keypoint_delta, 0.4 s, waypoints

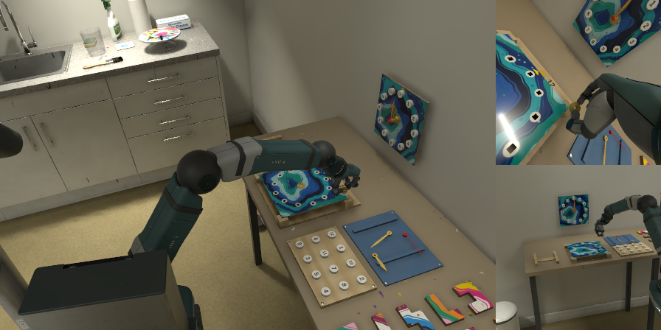R 238 811 878, 0 100 0, 87 0 49, 8, tips 18 30 106, 18 61 108, 6 45 64. Base. Camera 872, -5 61 79, 100 9 0

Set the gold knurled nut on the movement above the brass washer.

R412500556506500497494501499t500502499i501497499m500500500 B500500500
